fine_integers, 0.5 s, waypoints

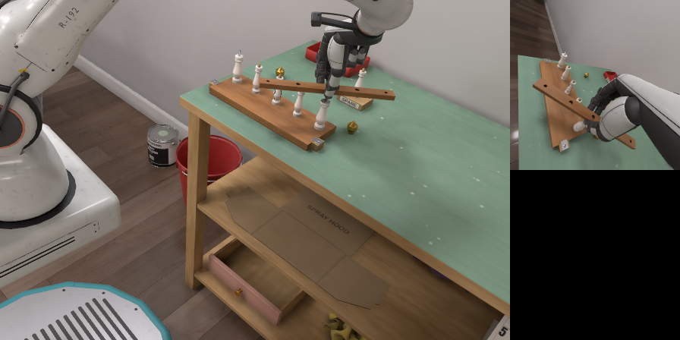R 710 -136 956, 1 4 -100, 65 76 4, 20, tips 22 45 176, 34 86 178, 10 86 178, -15 61 79, -31 59 73. Camera -98 -655 1462, 58 50 -64, 72 -69 11
71024,-13592,95584,10849,29472,594,2018,2188,4496,17621,3425,8646,17773,974,8642,17802,-1472,6110,7939,-3134,5918,7261

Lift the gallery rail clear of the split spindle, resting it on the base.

71011,-13828,95152,10828,29284,428,560,2394,6890,16825,3222,7490,17388,867,7377,17283,-1507,6161,7897,-3025,5913,7317
